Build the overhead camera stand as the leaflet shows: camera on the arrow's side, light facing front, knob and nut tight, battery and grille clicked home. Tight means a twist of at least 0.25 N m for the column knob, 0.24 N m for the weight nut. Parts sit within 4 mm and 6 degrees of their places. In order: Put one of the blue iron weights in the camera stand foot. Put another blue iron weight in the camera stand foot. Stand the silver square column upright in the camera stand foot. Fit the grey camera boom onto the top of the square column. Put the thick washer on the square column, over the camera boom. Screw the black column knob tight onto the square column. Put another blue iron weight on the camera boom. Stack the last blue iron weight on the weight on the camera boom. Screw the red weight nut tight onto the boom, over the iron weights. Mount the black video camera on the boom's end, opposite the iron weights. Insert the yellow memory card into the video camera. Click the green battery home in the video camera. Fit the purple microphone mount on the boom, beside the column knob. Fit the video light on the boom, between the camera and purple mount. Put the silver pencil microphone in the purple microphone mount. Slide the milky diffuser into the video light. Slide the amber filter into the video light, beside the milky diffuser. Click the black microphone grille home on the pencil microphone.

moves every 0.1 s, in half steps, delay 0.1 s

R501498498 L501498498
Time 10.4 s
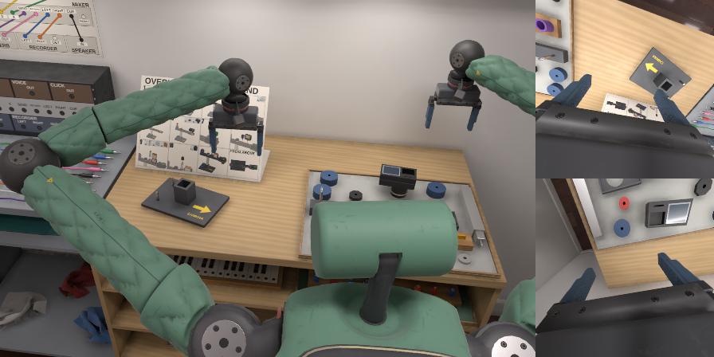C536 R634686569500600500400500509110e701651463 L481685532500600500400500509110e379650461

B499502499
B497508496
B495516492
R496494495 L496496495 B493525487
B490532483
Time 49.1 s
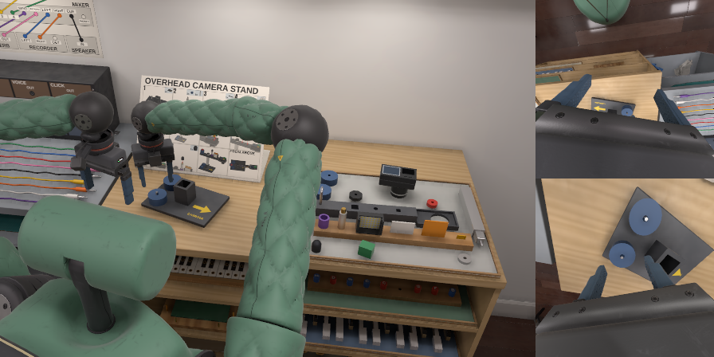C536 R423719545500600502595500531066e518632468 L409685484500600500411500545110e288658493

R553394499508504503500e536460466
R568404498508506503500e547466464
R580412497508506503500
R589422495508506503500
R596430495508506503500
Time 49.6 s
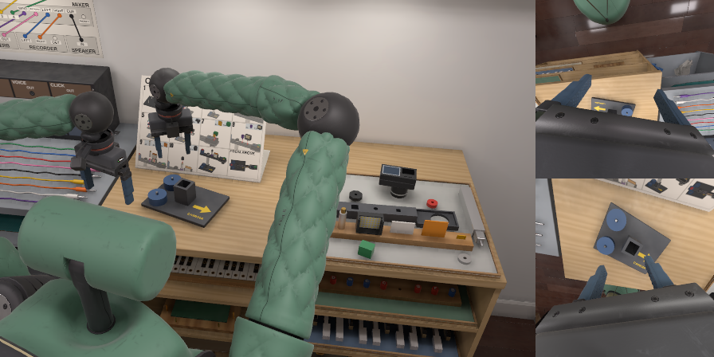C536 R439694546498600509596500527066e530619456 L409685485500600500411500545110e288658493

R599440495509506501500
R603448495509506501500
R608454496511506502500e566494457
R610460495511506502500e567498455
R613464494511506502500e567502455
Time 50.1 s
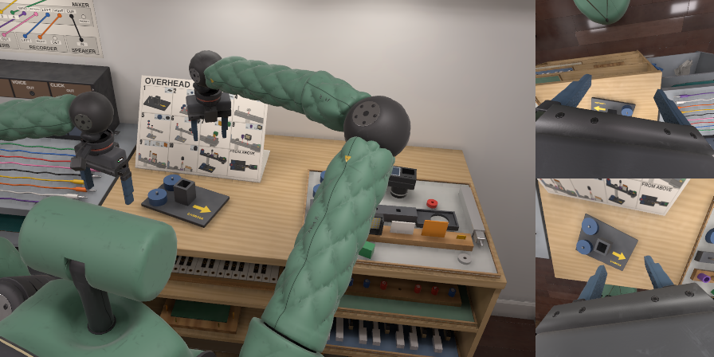C536 R465681545496598517598500522066e550613442 L409685485500600500411500545110e288659493

R613468494509506501500e568508458
R615474496509506501500e566510457
R615480496511506502500e564514456
R616484494511506502500e564518456
R619484493511506502500e563522455
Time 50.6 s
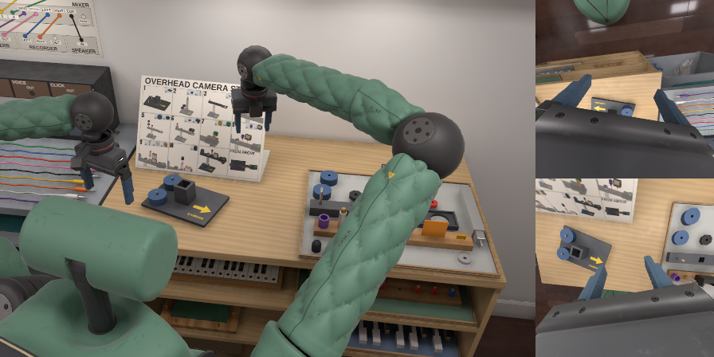C536 R495675545496596526599500517066e568613428 L409685485500600500411500545110e288659493

R616488494511506502500e558522459
R618492495509508501500
R616494494510508499500
R616496494512506500500
R618500495512506500500e550532459
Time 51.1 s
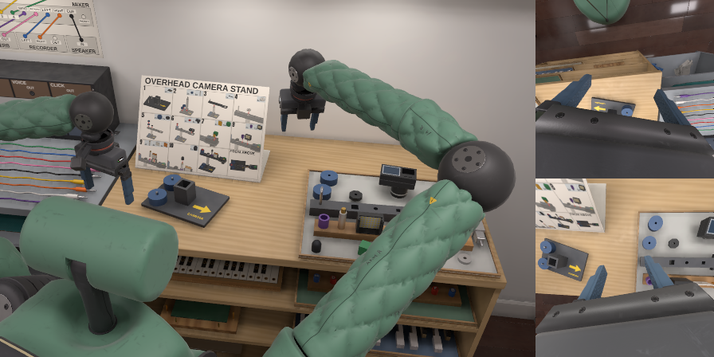C536 R525673544496594535599500511066e585618413 L409685485500600500411500545110e287659493

R620504494511506502500e547532461
R616504494512506500500
R616506494510508499500
R619510493510508499500
R619514493512506500500
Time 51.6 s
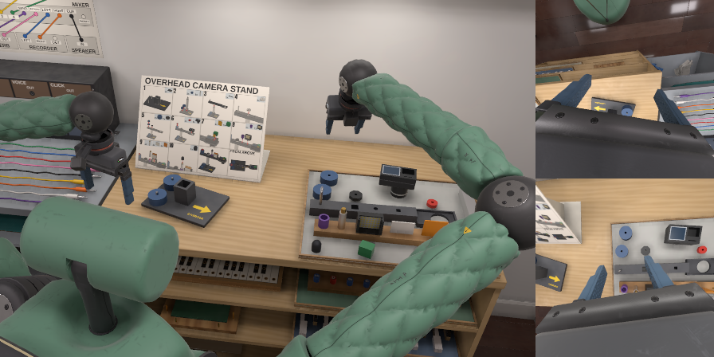C536 R558675543498589545600500504066e600628398 L409685485500600500411500545110e287660493

R616516494512506500500e537540469
R616516494510506499500e532538473
R614518493510506499500e530538476
R611522493510506499500e529542478
R616526494510508499500e527542480
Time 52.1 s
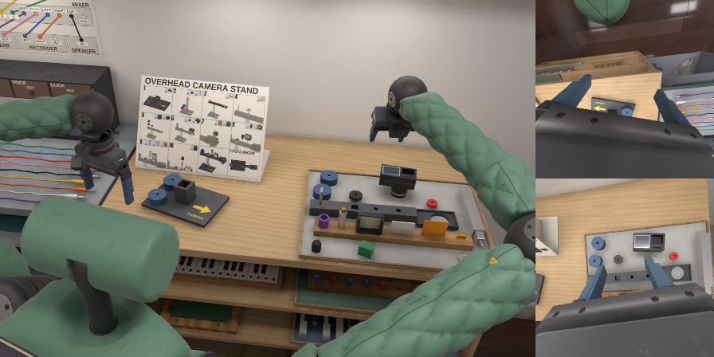C536 R585680542500585552600500500066e608635390 L409685485500600500411500545110e287660493

R613528494510506499500e525544483
R614532493510506499500e524546485
R611532493510506499500e522546488
R609538494510506499500e522546492
R604540493510506499500e519546496
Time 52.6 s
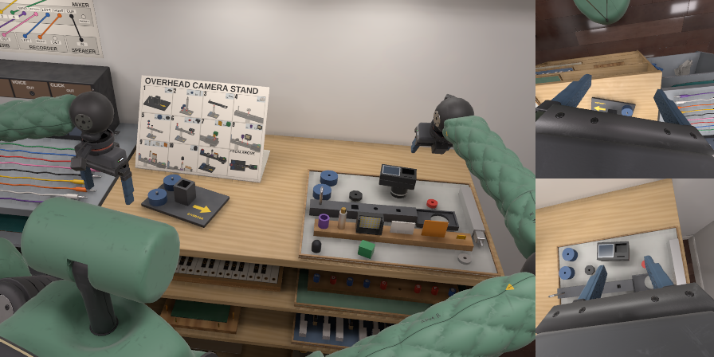C536 R614688541503581559600500494066e615646382 L409685484500600500411500545110e287660493

R606548495510506499500e517548499
R604552493510506499500e517550504
R594558494508506498500e515548507
R590568494508506498500e513550509
R580576494e511554512
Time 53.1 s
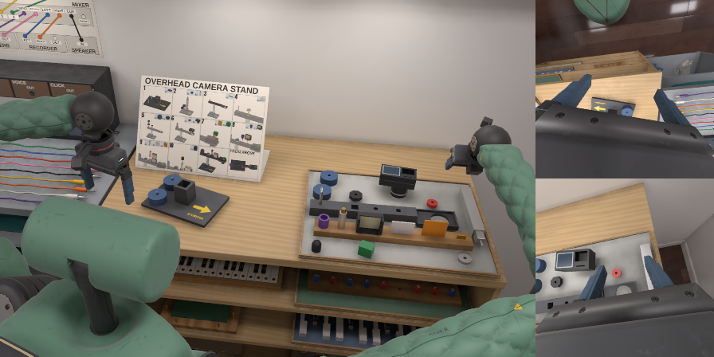C536 R641702540507576565599500489066e620657379 L409685484500600500411500545110e287660493

R563582495506502499500e509550515
R543576497
R524562496
R507536497
R499514497
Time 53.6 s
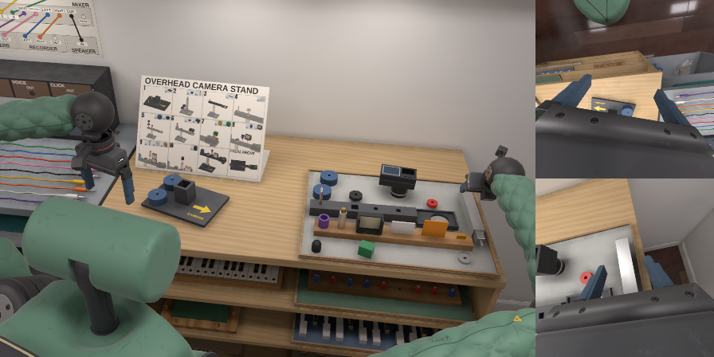C536 R653722540508574567599500488066e622668379 L409685484500600500411500545110e287660493

hold
hold
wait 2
R497498501
hold
R496496500
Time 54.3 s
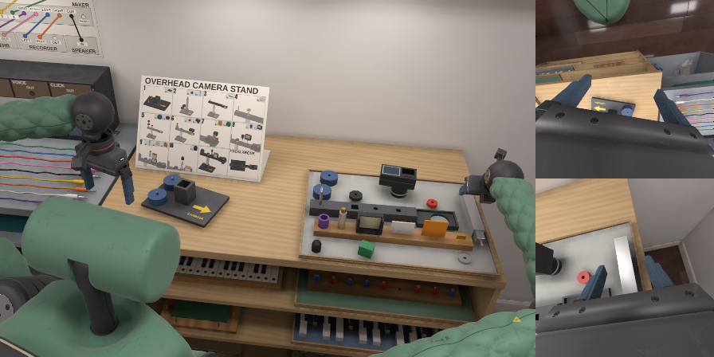C536 R653723540508574567599500488066e623669379 L409685484500600500411500545110e287660493

hold
hold
R496492483
R493488470
R492492464
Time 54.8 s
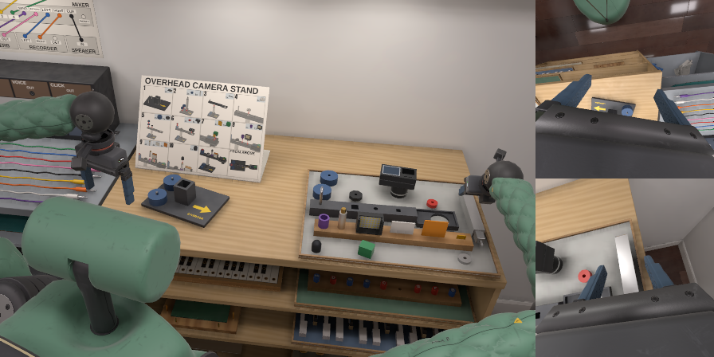C536 R653722538508574567599500488066e623668378 L409685485500600500411500545110e287660493

R492502471500498500500
R498506482
R498502492
hold
hold
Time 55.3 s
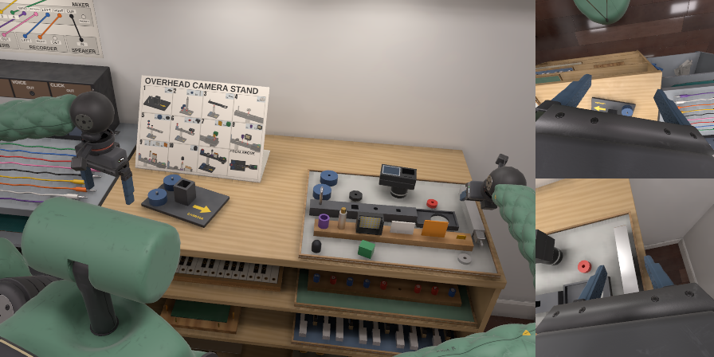C536 R652723533508574567599500489066e624669372 L409685484500600500411500545110e287660493

hold
hold
R498510499500500500482
R498524499
R498536499
R498536499
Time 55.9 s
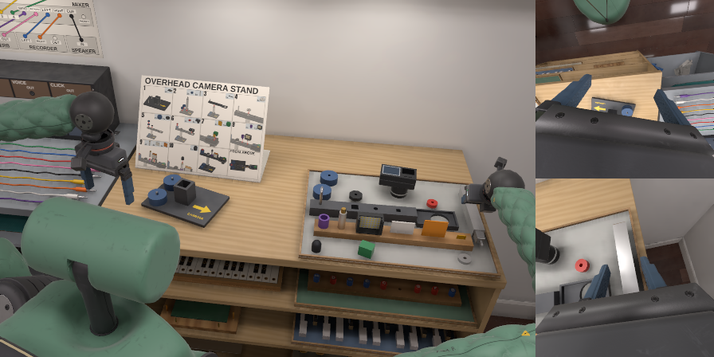C536 R652728533507574567599500489048e624671373 L409685484500600500411500545110e287660493

R499536497e500512519
R498534496
R497526498
R498518499
R498506499
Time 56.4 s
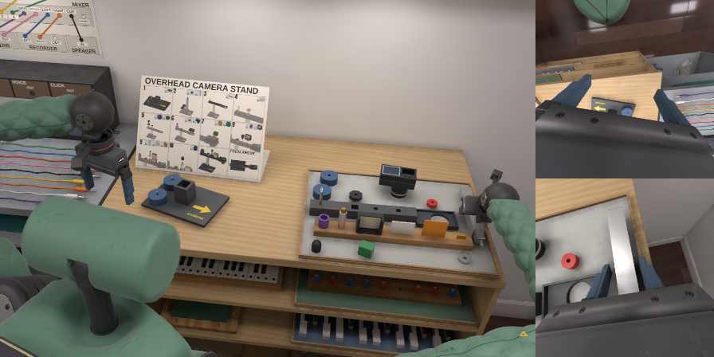C536 R652736533507574567599500489048e625672373 L409685484500600500411500545110e287660493

hold
hold
R498502499499500502460
R498502499499500502460
R498502499500500500460
R498500499500500500462
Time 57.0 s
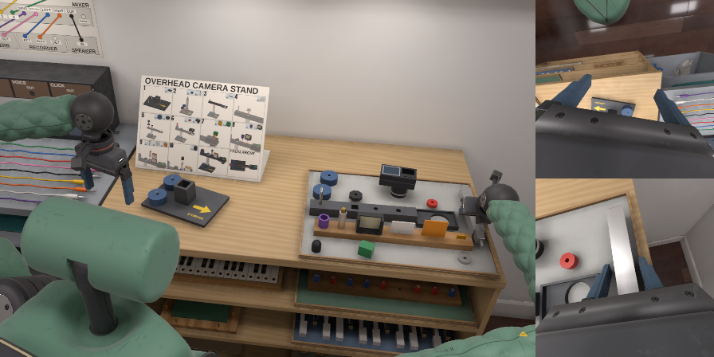C536 R652736533508574567599500489038e625673374 L409685484500600500411500545110e287660493

hold
hold
R496496500
R496488500
R496472500
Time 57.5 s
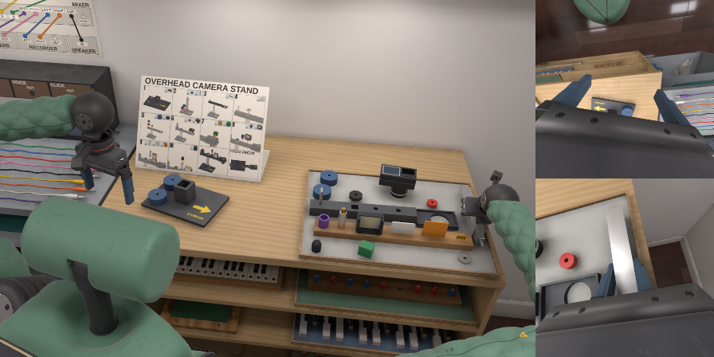C536 R652736533508574567599500489030e625673373 L409685484500600500411500545110e287660493

R491446499
R476424501
R452412505e491462511
R431410508
R417420511
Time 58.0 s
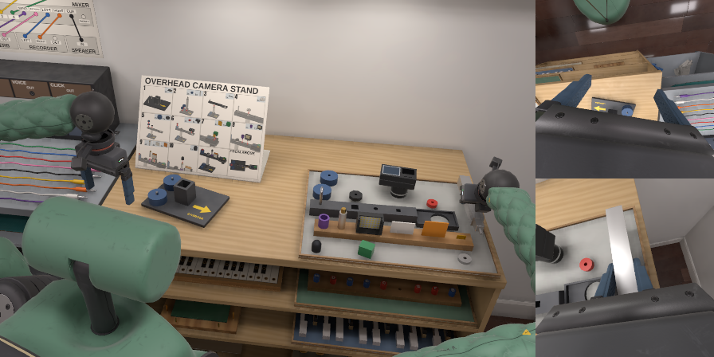C536 R647723534507574567599500489030e624667372 L409685484500600500411500545110e287660493

R404432512494500501500
R400442511489502502500e480452539
R395450511484504502500e473444549
R392456509479504503500e469444559
R390462508475504503500e467450567
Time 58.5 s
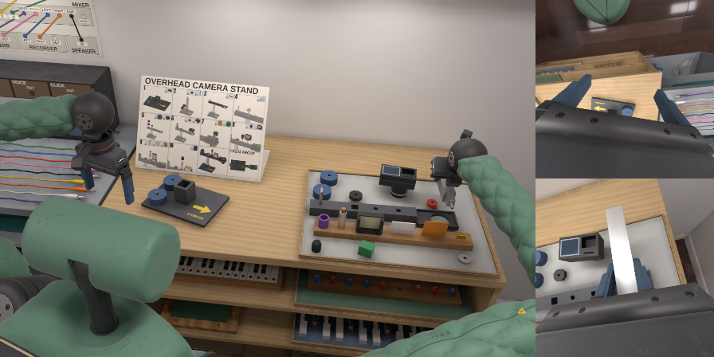C536 R621707537508580560599500486030e618651379 L409685484500600500411500545110e287660493

R393466507473504504500e463450569
R390472508473506504500
R388472508472506506500
R386474507471506505500
R387476506471506505500e446462587
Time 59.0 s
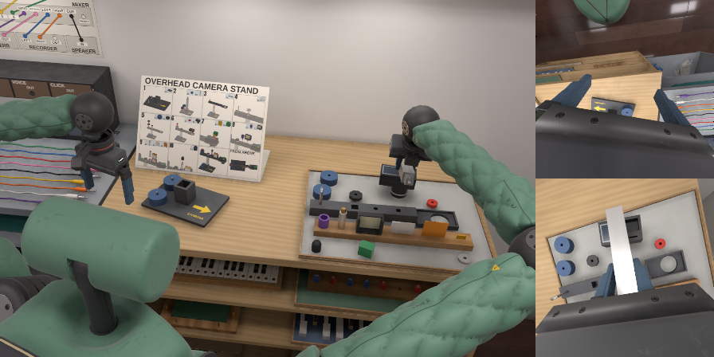C536 R595700540507591541598500482030e610641391 L409685485500600500411500545110e287660493

R386480507470506507500e441464588
R386480507471506508500e439470591
R389482507471506508500e437478590
R390484505470506509500e437484590
R387484506469506508500
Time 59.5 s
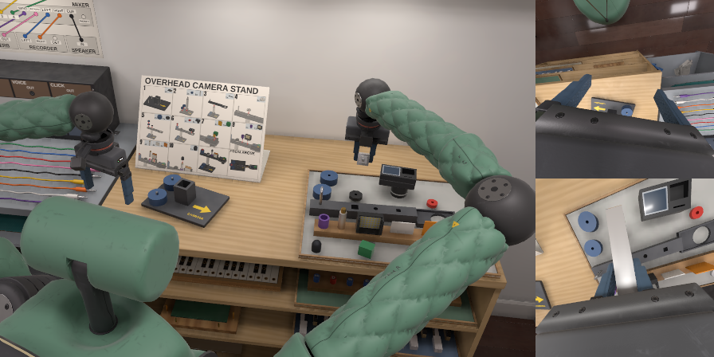C536 R566696542504599516597500477030e596631410 L409685485500600500411500545110e287660493

R386484507469508508500
R384486506469508508500
R384486506469506511500
R388488504471506512500e428512587
R387488506469506511500e421514585
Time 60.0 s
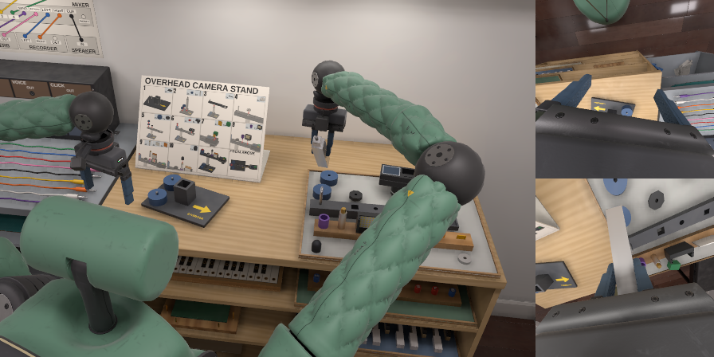C536 R536693544496599487596500471030e579628431 L409685485500600500411500545110e287659493

R387488506470506509500e421522585
R386490507472506510500e422528583
R386490507472508510500e420532579
R389490507472508510500e420536577
R384492506474506511500e417542577
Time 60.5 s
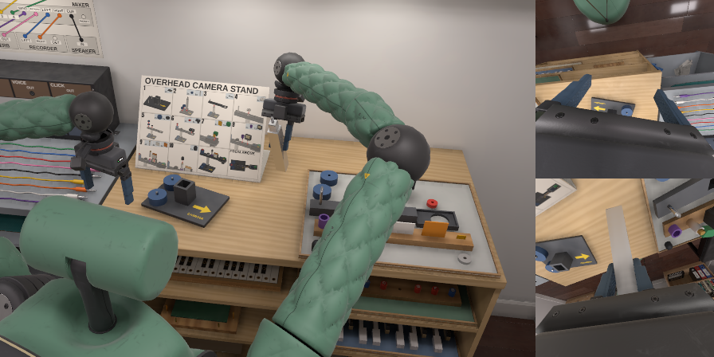C536 R507691546486592462594500465030e561631448 L409685485500600500411500545110e288659493

R388492508474506511500e417544570
R383494508474506511500
R388494508476506511500
R386496507478506512500
R389498507479506510500
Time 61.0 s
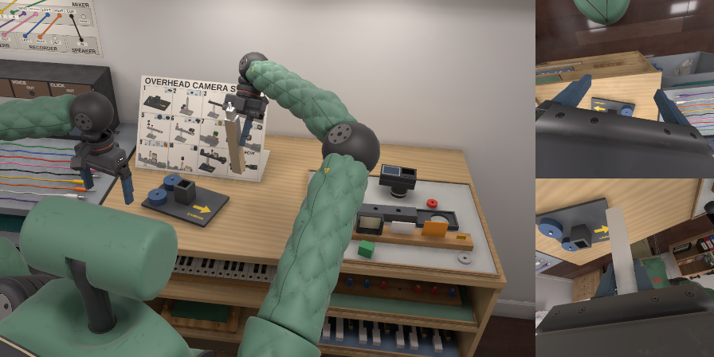C536 R476690549475578443592500460030e542639464 L409685485500600500411500545110e288659493

R388500508482504510500e405554555
R394504510487502506500e402548549
R412508507492502505500e414542542
R440512504
R468508501
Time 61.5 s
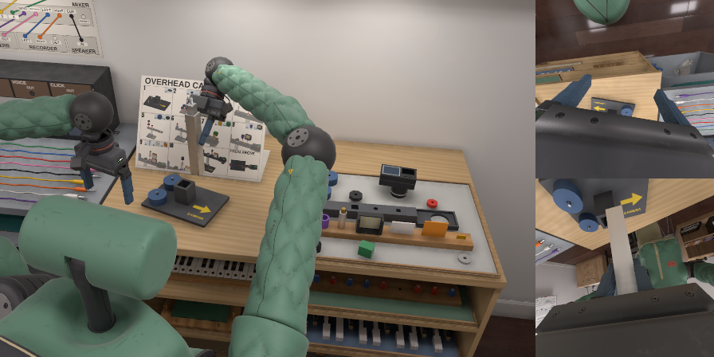C536 R447692553468567433590500457030e520649475 L408685485500600500411500545110e288659493

R489502498
hold
R499496497
hold
R497496491
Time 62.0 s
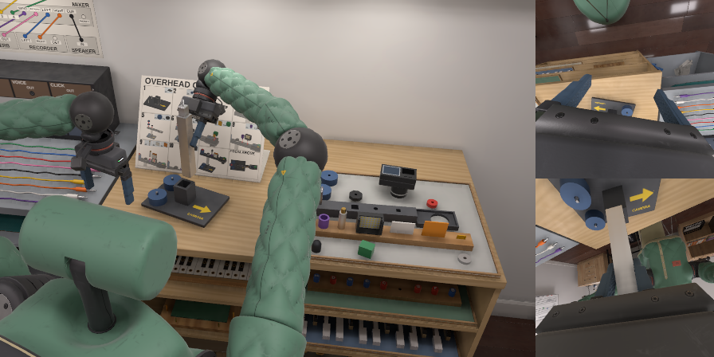C536 R444693553468567433590500457030e519649476 L409685484500600500411500545110e288658493

R492498476
R488498466
R488500466
R490504475
R493510481
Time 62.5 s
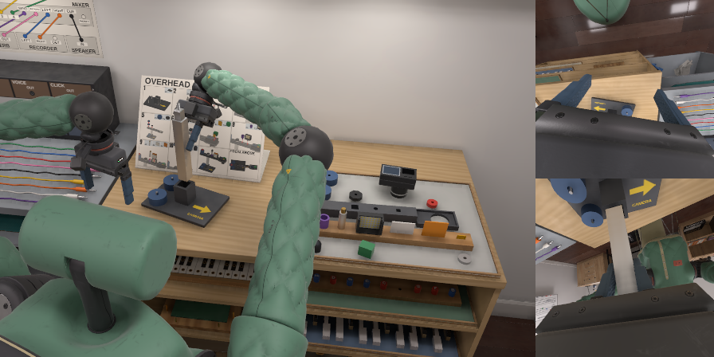C536 R442693548468567433590500457030e523647474 L409685484500600500411500545110e288658493

R497510491
R500508496
R502508497
R502508497
R500510496
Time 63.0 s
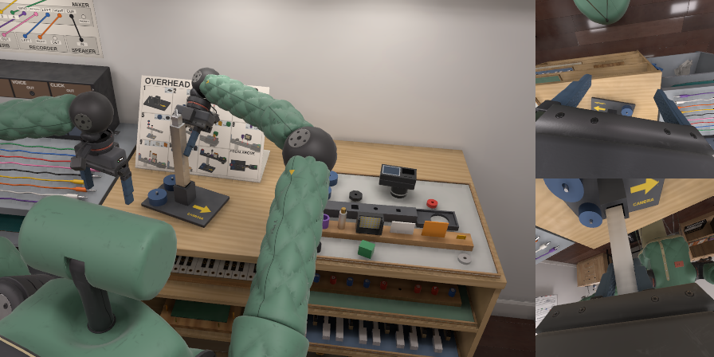C536 R441696546468567433590501457030e524648474 L409685485500600500411500545110e288659493

hold
hold
R500498496
R502488497
R508482510
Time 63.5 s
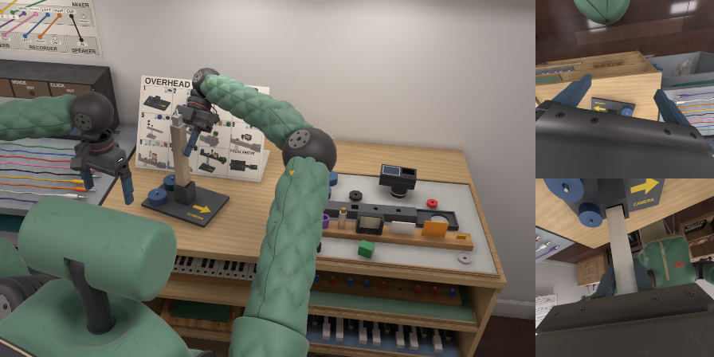C536 R441696546468567433590501457030e524648474 L409685485500600500411500545110e288659493

R515478521
R516480527
R515484524
R509490515
hold
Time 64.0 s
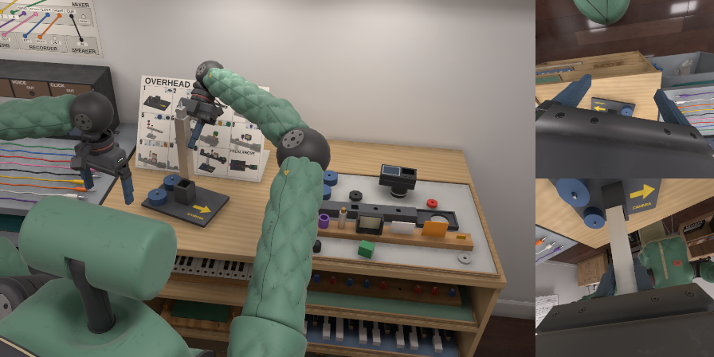C536 R444693552468567433590500457030e520650476 L409685485500600500411500545110e288659493

hold
hold
hold
hold
R503498495
hold
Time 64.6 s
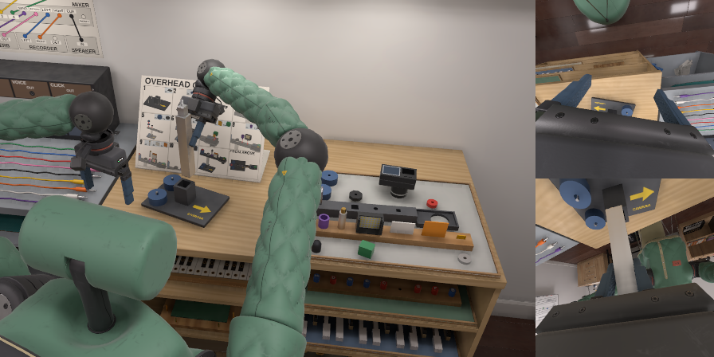C536 R444693553468567433590500457030e520650476 L409685485500600500411500545110e288659493

hold
hold
R496496483e488504504
R490498472
R487500465
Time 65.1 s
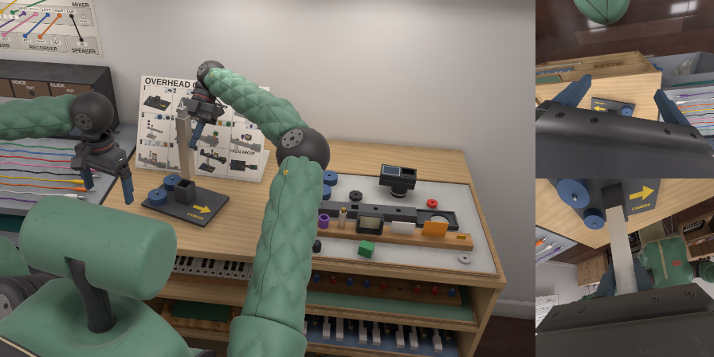C536 R443693551468567433590500457030e521649475 L409685485500600500411500545110e288659493

R488504471
R492508478
R496510488
R500510493
R500508496
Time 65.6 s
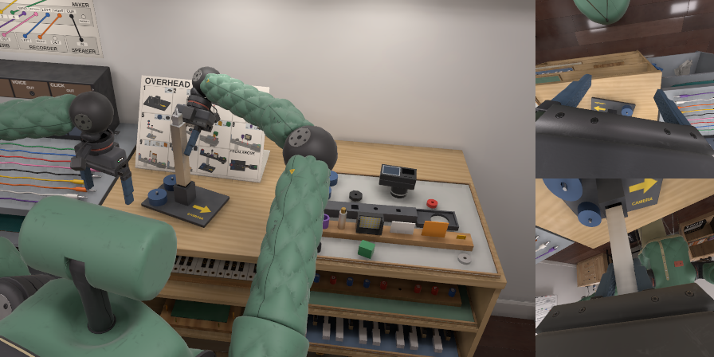C536 R441696546468567433590500457030e524647473 L409685485500600500411500545110e288659493

R502506497
R500506496
hold
hold
hold
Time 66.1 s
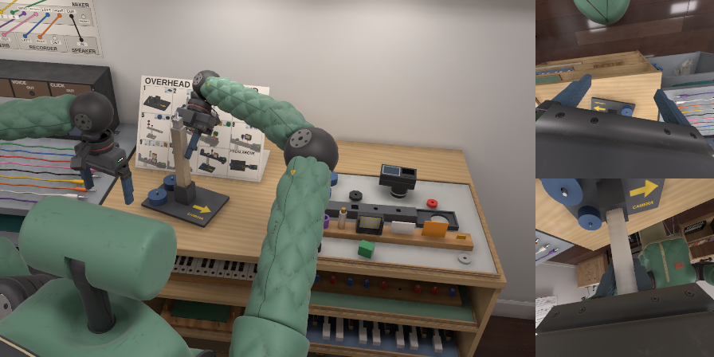C536 R441698546468568434590500457030e525648474 L409685485500600500411500545110e288659493

R500510496
R500524496
R500534496
R500536496
R500536496
R500534496
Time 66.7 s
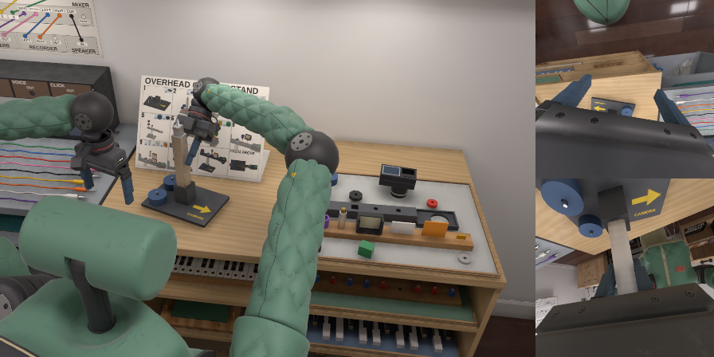C536 R441705546468568434590500457030e526651475 L409685485500600500411500545110e288659493

R500526496e484526514
R500516496
hold
hold
hold
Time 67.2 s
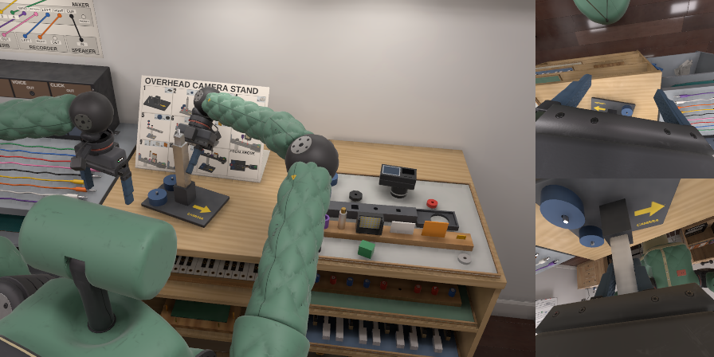C536 R441711546468568434590500457030e526653475 L409685485500600500411500545110e288658493

R502500494500500500510
hold
hold
hold
R502494501
R507484512
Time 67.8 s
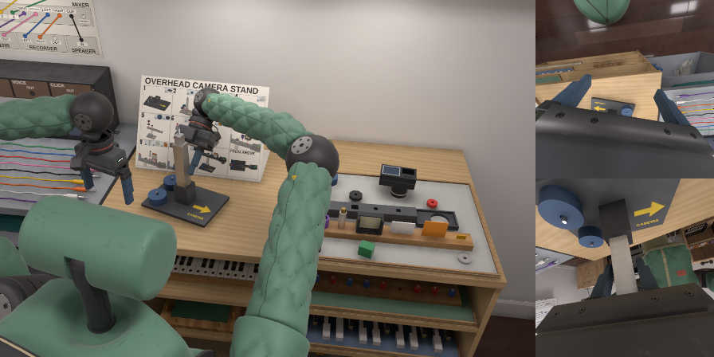C536 R441712545468568434590500457040e526653475 L409685485500600500411500545110e288659493

R512472522
R520460532
R530456534501496498500
R559466519507484497500
R587478499512472496500
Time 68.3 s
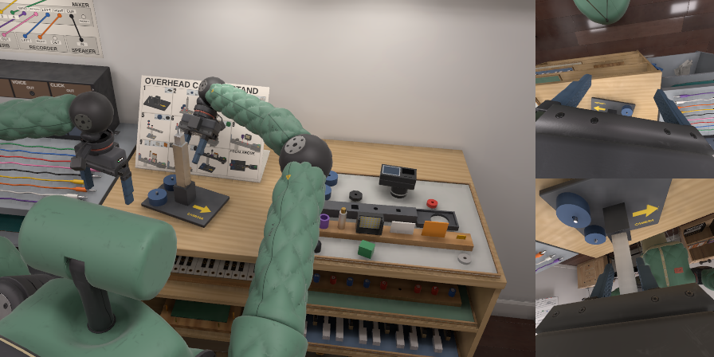C536 R445705552469568433591500458040e522654477 L409685485500600500411500545110e288659493

R606488487515466495500
R605494482515464495500e525484487
R602496482515464495500e529482485
R595498483516464498500e534486484
R594500484516462498500e537490483
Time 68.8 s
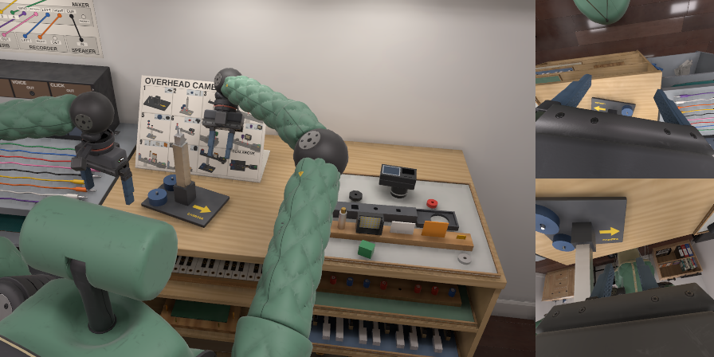C536 R469702551490576436599500485040e531647472 L409685484500600500411500545110e288659493

R591500485516462498500e529476478
R589500484516464501500e525462473
R585500483516464501500e530468472
R584502485515464503500e543488473
R581502485517464504500e550496475
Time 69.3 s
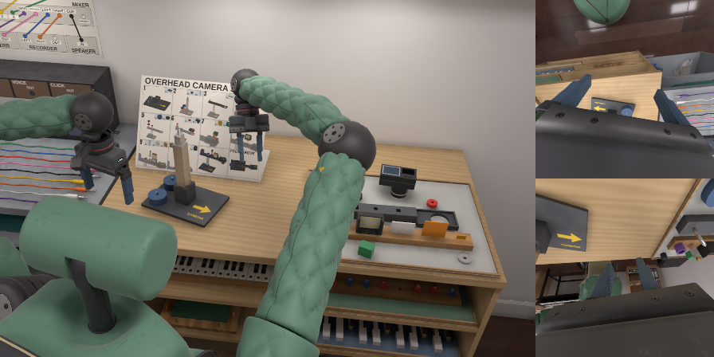C536 R493703547509585448598500518040e543637462 L409685485500600500411500545110e288659493

R582504487516464505500e554498471
R581502485516464505500e556498469
R579502484515464507500e557502468
R579504484515464507500
R576506485513464509500
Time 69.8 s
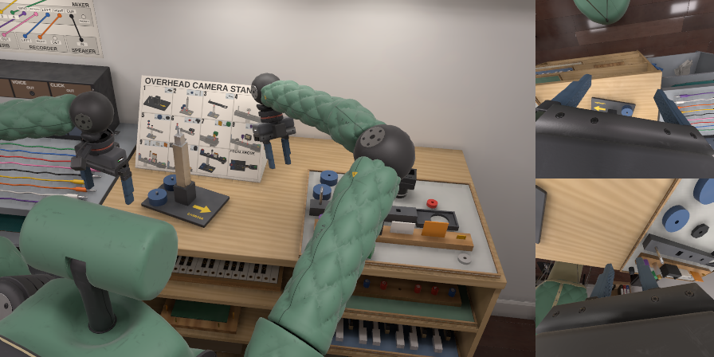C536 R514705544520591464588500548040e560633451 L409685485500600500411500545110e288659493

R575506487512464510500
R576506485512464510500
R576506485512464510500
R577508483510464511500e561524456
R577510483509464513500e559528457
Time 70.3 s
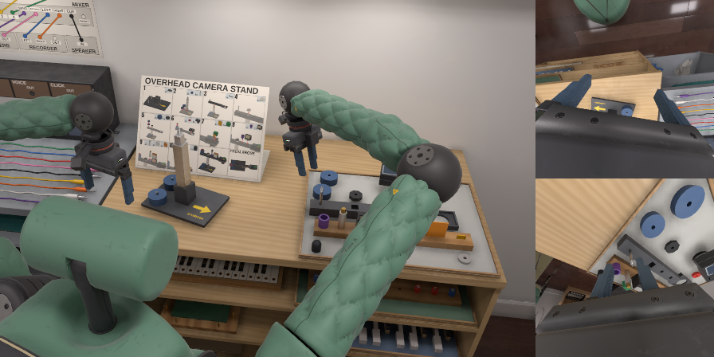C536 R533707541520596482567500574040e578636438 L409685485500600500411500545110e288659493

R579510482509464513500
R581512481509464513500e568554453
R584512480507464514500
R584518480506464516500
R586522477506464516500
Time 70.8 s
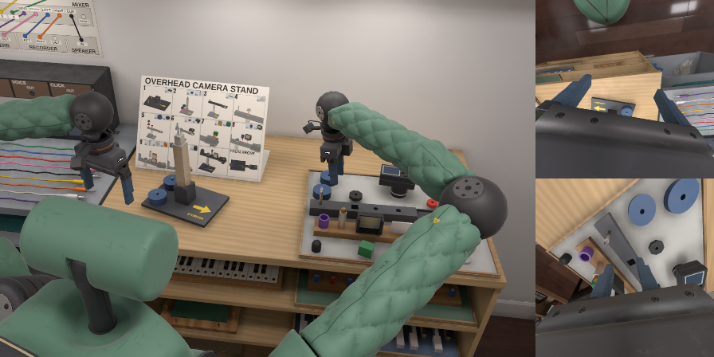C536 R554711537513599494540500592040e596645423 L409685484500600500411500545110e287659493

R586526477505466515500
R586536477503468514500
R578544479502474511500e532548473
R555544485501486506500
R530536491
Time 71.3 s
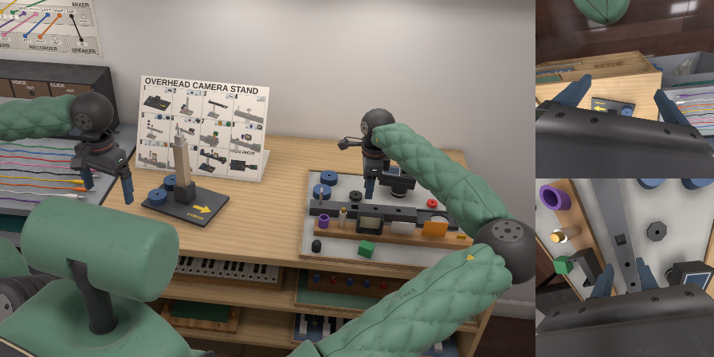C536 R576719532501600500511500599040e609658410 L409685484500600500411500545110e287660493

R510520495
R503506495500500500500
hold
hold
R503510499500500500518
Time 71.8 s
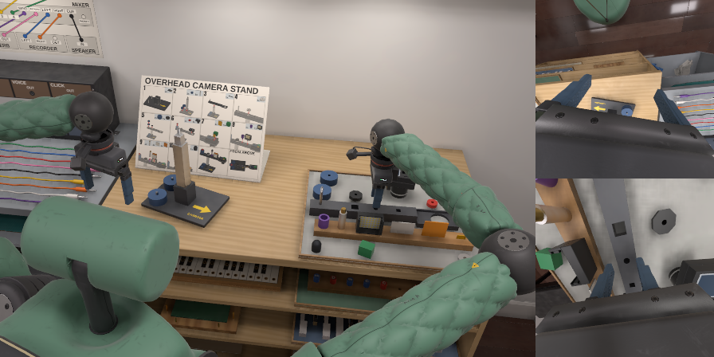C536 R580725531500600500509500600040e611660408 L409685485500600500411500545110e287660493

R503524499500502500500
R503534499
R503536499
R501534498
R499532497
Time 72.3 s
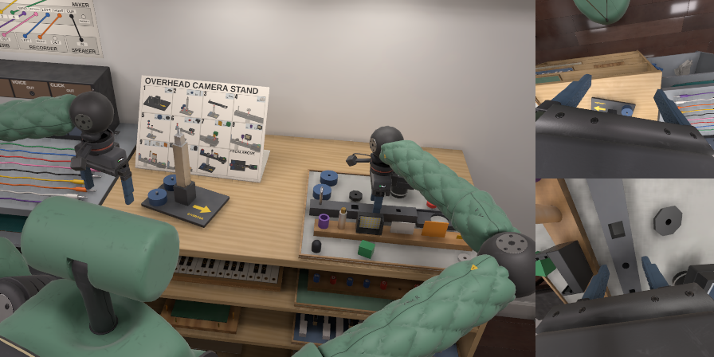C536 R580731531500600500510500599058e611663409 L409685485500600500411500545110e287660493

R499526497
R501518498e496508509
hold
hold
R499498497500502500500
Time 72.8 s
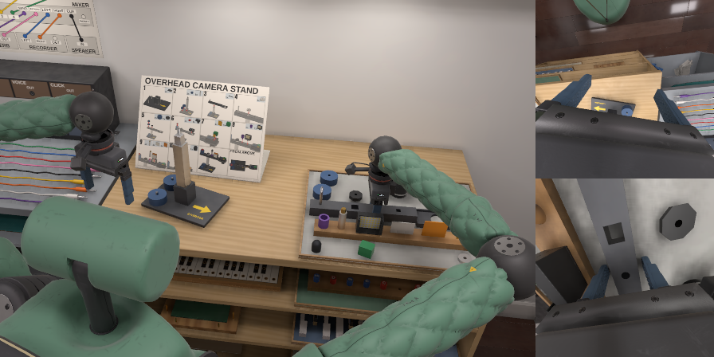C536 R580738531500600500510500599058e611666410 L409685485500600500411500545110e287660493

hold
hold
R502496497500500500460
R502496497500500500460
R501496498502500501460
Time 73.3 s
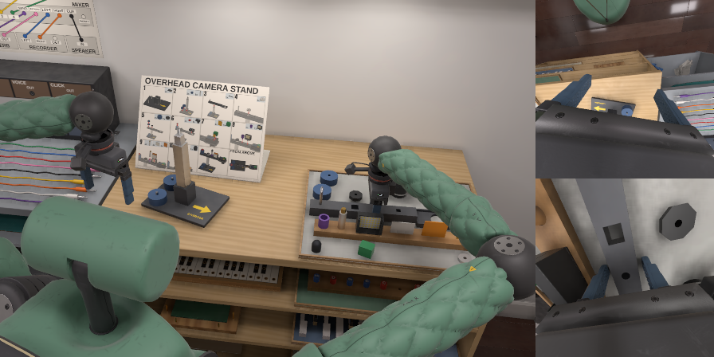C536 R580738531500600499511501599051e611665410 L409685485500600500411500545110e287660493

R499498497502500501460
R499498497500500500490
R499498497500500500490
R501496498500500500490
R501490498
R499480497
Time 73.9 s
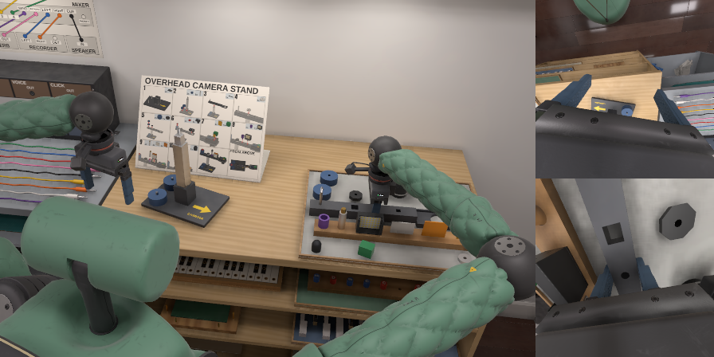C536 R580738531500600500511500599040e611666409 L409685485500600500411500545110e287660493

R498458496
R493434496502502501500
R482408498502504501500
R469396499500506500500e480456513
R455392500500506500500
